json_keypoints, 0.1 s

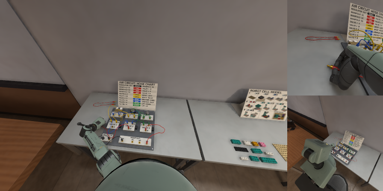R 599 475 -2, 24 33 -91, 87 -49 5, 0, tips 23 41 127, 25 67 130, 8 52 79, -13 50 70. Base. Head 3 44. Camera 111 4 889, 72 4 -70, 5 -100 0
{"arm": {"points": [570.4, 434.8, 107.1, 590.7, 479.7, -2.8, 608.1, 469.9, -1.8], "thumb": [23.2, 41.5, 127.5], "index": [24.7, 66.8, 130.1], "middle": [7.9, 52.4, 78.5], "ring": [-13.4, 49.6, 70.3]}, "base": [0.0, 0.0, 0.000], "head": [0.053, 0.769]}

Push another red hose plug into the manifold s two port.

{"arm": {"points": [570.4, 435.1, 116.9, 590.8, 479.8, 7.0, 608.2, 470.0, 8.0], "thumb": [25.0, 59.3, 118.4], "index": [28.5, 49.7, 119.8], "middle": [7.9, 53.4, 76.5], "ring": [-13.4, 50.3, 68.5]}, "base": [0.1, 0.0, 0.000]}
